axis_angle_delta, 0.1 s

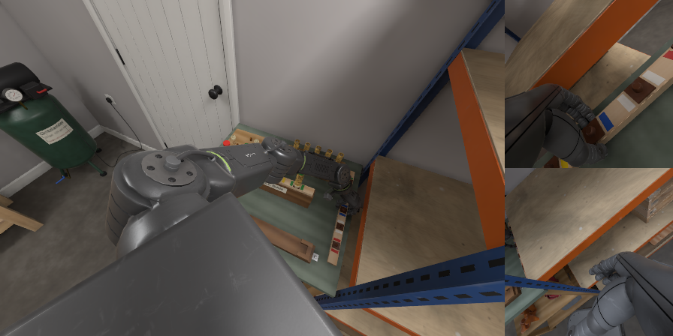R 264 -331 230, -14 87 -48, 76 -21 -62, 81, tips 13 -10 103, 18 89 104, 3 90 105, -11 90 102, -24 88 86. L 583 104 12, 0 0 -100, -41 91 0, 29, tips 12 -17 104, 18 -58 105, 3 -58 105, -11 -56 103, -23 -56 92. Base. Head 53 53. Camera 97 58 719, 36 49 -80, 80 -60 0

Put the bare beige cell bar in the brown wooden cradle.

right position: 0.0 0.0 0.0; rotation: -0.99 -0.11 0.00 0.1
left position: 0.0 0.0 0.0; gripper: 1.2; thumb: 0.1 -1.3 -0.2; index: 0.0 0.5 -0.1; middle: 0.0 0.3 -0.1; ring: 0.0 0.3 -0.1; little: 0.0 0.1 0.0
base: 0.0 0.0 0.0
